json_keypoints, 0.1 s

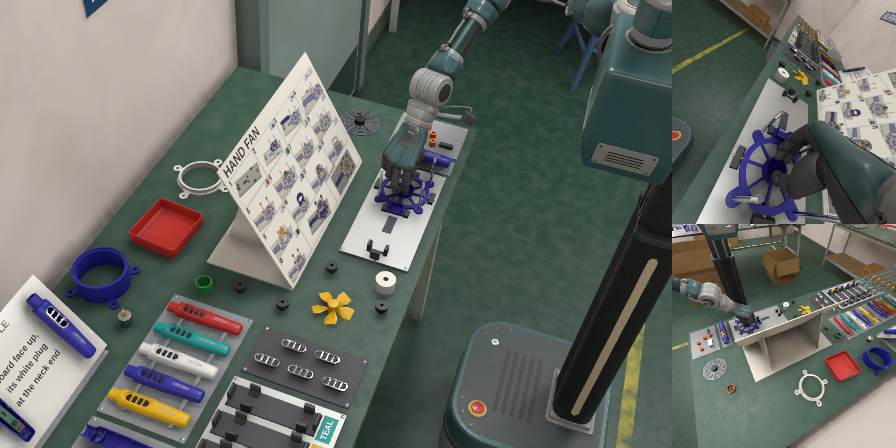R 423 -32 788, 0 -2 -100, 19 98 -2, 15, tips 15 31 124, 23 60 125, 6 62 125, -10 40 66, -21 39 60. Base. Camera 194 1233 1963, 20 -67 -72, -94 -34 5
{"arm": {"points": [423.6, -29.8, 907.6, 419.8, -49.5, 788.0, 426.5, -15.1, 787.3], "thumb": [14.9, 31.1, 124.4], "index": [23.3, 60.1, 125.2], "middle": [6.4, 62.3, 125.3], "ring": [-9.7, 40.2, 66.2], "little": [-21.3, 39.4, 59.7]}, "base": [0.0, 0.0, 0.000]}

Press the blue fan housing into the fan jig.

{"arm": {"points": [423.5, -31.1, 903.1, 417.9, -57.5, 784.1, 426.4, -14.1, 782.3], "thumb": [14.7, 31.1, 124.4], "index": [25.3, 73.1, 128.2], "middle": [6.9, 68.3, 128.0], "ring": [-9.8, 40.3, 66.5], "little": [-21.0, 39.4, 60.0]}, "base": [0.1, 0.0, 0.000]}
